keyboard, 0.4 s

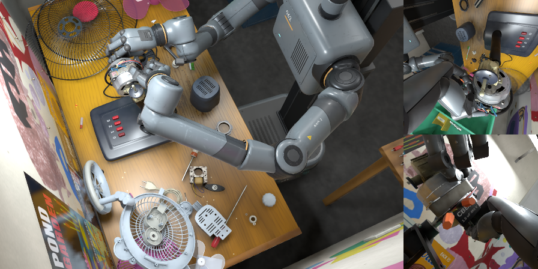R -222 990 637, -82 54 -20, -46 -82 -35, 0, tips 15 43 123, 24 48 124, 6 48 121, -14 43 56. L -142 945 577, -74 27 62, -59 -71 -39, 0, tips 18 -35 108, 24 -52 108, 6 -45 64, -13 -42 57. Base. Camera 1384, 3 93 38, 100 -4 0

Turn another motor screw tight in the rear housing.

L> d1 r3 s2 i10 q4 l26 z5 thumb 0 5 0 index 1 -8 0
